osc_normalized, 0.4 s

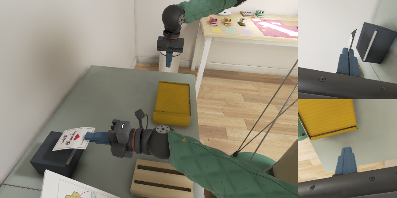R 647 -160 896, 0 0 -100, 100 -1 0, 0. L 841 297 900, 99 0 -11, -11 0 -99, 0. Base. Camera 637 595 1328, 10 -75 -65, -99 -14 2

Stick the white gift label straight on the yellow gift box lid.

[0.000, 0.000, 0.000, 0.000, 0.000, 0.000, 1.00, -0.022, -0.002, 0.028, 0.000, 0.000, 0.000, 1.00, 0.000, 0.000, 0.000]
